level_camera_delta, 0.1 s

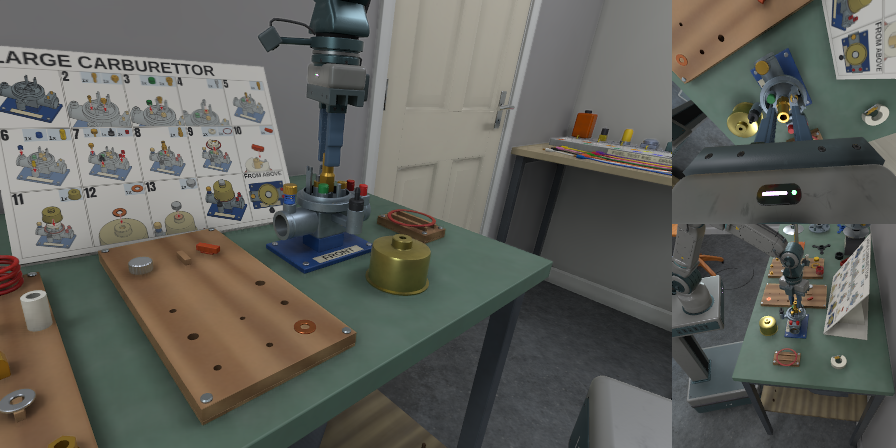R -2 111 561, 0 100 0, -32 0 95, 22. Camera 243, 3 36 93, 100 -7 0

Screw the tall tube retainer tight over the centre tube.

R500500500500441500500
